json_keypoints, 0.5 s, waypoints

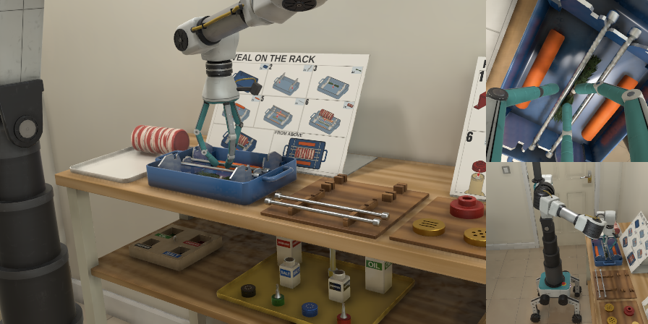R 468 -93 849, 0 2 -100, -100 -7 0, 27, tips 0 -20 199, 17 10 199, -17 10 199. Base. Camera -532 -1059 1251, 71 65 -28, 66 -75 -6
{"arm": {"points": [468.1, -95.1, 969.0, 490.9, -90.9, 849.0, 444.3, -94.2, 849.1], "thumb": [0.0, -20.2, 199.3], "index": [16.6, 10.2, 198.9], "middle": [-16.8, 9.8, 199.0]}, "base": [0.0, 0.0, 0.000]}

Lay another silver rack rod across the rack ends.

{"arm": {"points": [455.9, -172.3, 1029.0, 478.7, -168.0, 909.0, 432.1, -171.4, 909.1], "thumb": [0.0, -19.7, 199.2], "index": [16.8, 10.1, 198.8], "middle": [-17.1, 9.9, 199.1]}, "base": [0.0, 0.4, 0.000]}
